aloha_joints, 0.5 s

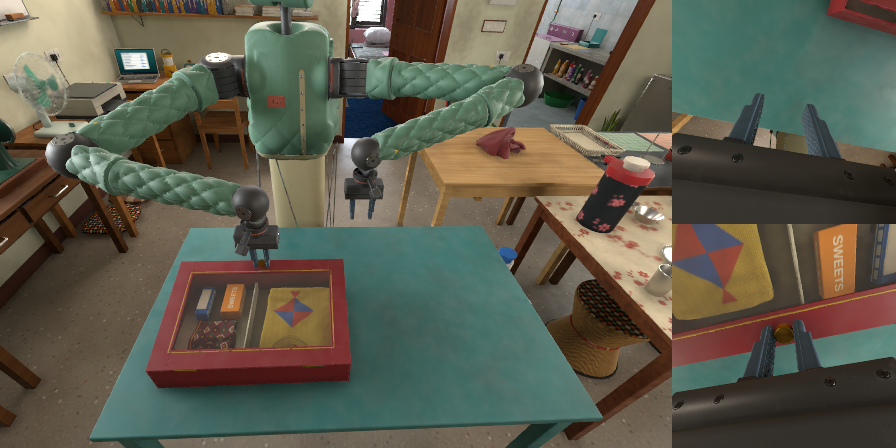R joints 79 36 -91 111 -99 87 -104, 683 -58 159, -3 0 -100, 0 -100 0, 22. L joints 106 59 -118 136 85 -74 75, 538 237 214, 0 0 -100, 0 -100 0, 45. Torso joints 727. Base. Camera 1319 102 813, -77 6 -63, 5 100 3
[1.847, 1.034, -2.053, 2.368, 1.486, -1.299, 1.313, 0.41, 1.384, 0.634, -1.586, 1.945, -1.731, 1.513, -1.821, 0.20, 0.727, 0.000, 0.000, 0.000]

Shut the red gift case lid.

[1.845, 1.034, -2.054, 2.367, 1.484, -1.298, 1.313, 0.41, 1.350, 0.634, -1.614, 1.949, -1.799, 1.477, -1.807, 0.15, 0.728, 0.000, 0.000, 0.000]
